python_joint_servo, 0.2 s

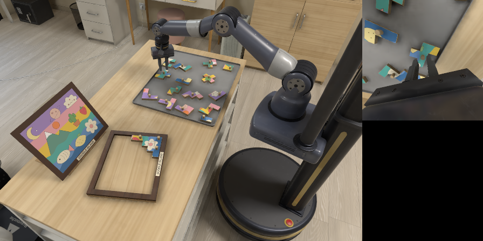R joints -3 70 33 0 77 44, 712 39 856, 0 1 -100, 65 76 0, 23. Torso joints 476. Base. Camera 3 943 1645, 38 -58 -72, -84 -55 0
arm.servo_j([-0.058, 1.221, 0.573, 0.006, 1.350, 0.759])
arm.gripper.move(0.023)
torso.move(0.476)
base.move(0.000, 0.000, 0.000)

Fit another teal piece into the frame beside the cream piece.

arm.servo_j([-0.064, 1.229, 0.585, -0.002, 1.328, 0.767])
